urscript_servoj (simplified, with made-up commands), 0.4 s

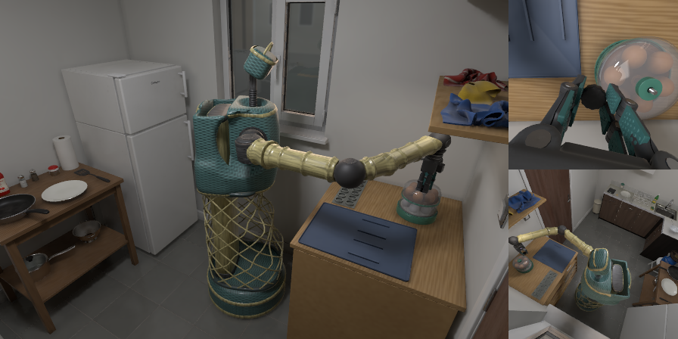R joints 97 36 91 75 94 96 -103, 900 -229 223, -1 0 -100, 62 79 0, 33. Torso joints 664. Base. Camera 320 -1563 956, -15 87 -47, 99 17 0
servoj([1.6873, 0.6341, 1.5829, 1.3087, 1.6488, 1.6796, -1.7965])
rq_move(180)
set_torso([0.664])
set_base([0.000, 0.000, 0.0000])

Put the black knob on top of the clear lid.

servoj([1.7232, 0.4337, 1.6049, 1.0836, 1.6465, 1.7274, -2.5781])
rq_move(198)
set_torso([0.660])
set_base([0.000, 0.000, 0.0001])
